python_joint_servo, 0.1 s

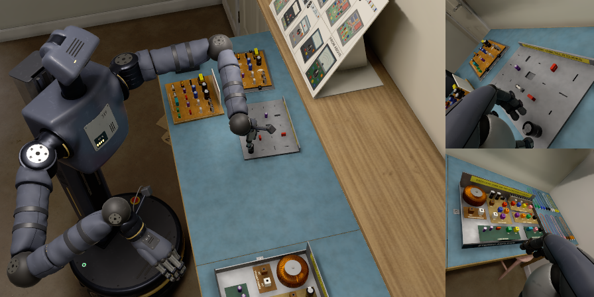R joints 69 57 -47 113 -119 92 -136, 544 -277 224, 0 0 -100, 100 0 0, 96, tips 15 -12 123, 21 106 124, 4 106 125, -13 107 122, -28 104 102. L joints 96 47 -110 100 79 -107 159, 492 332 69, 1 -3 -100, 30 -95 3, 34, tips 15 -22 124, 24 -72 125, 6 -72 125, -10 -41 66, -21 -39 59. Torso joints 633. Base. Camera 1069 -729 1486, -35 53 -77, 87 50 -6
right.servo_j([1.201, 1.002, -0.818, 1.979, -2.076, 1.603, -2.373])
right.gripper.move(0.096)
right.move_thumb(0.015, -0.012, 0.123)
right.move_index(0.021, 0.106, 0.124)
right.move_middle(0.004, 0.106, 0.125)
right.move_ring(-0.013, 0.107, 0.122)
right.move_little(-0.028, 0.104, 0.102)
left.servo_j([1.674, 0.829, -1.915, 1.745, 1.378, -1.870, 2.774])
left.gripper.move(0.034)
left.move_thumb(0.015, -0.022, 0.124)
left.move_index(0.024, -0.072, 0.125)
left.move_middle(0.006, -0.072, 0.125)
left.move_ring(-0.010, -0.041, 0.066)
left.move_little(-0.021, -0.039, 0.059)
torso.move(0.633)
base.move(0.000, 0.000, 0.000)

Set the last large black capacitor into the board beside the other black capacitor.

left.servo_j([1.659, 0.824, -1.916, 1.741, 1.369, -1.860, 2.779])
left.gripper.move(0.035)
left.move_little(-0.021, -0.040, 0.059)
